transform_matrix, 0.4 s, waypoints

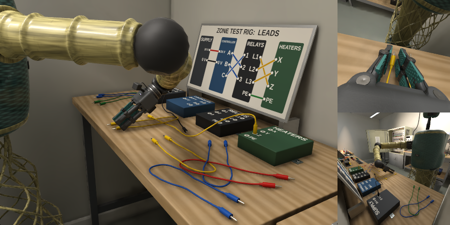R 478 -168 881, -79 3 -62, 4 100 0, 19. Base. Camera 194 -1133 1230, 42 86 -30, 90 -44 0
matrix: -0.616 0.043 -0.787 0.478 0.025 0.999 0.035 -0.168 0.788 0.002 -0.616 0.881; gripper: 0.019
base: 0.000 0.000 0.000

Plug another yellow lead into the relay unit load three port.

matrix: -0.618 0.044 -0.785 0.477 0.020 0.999 0.040 -0.167 0.786 0.009 -0.619 0.879; gripper: 0.001
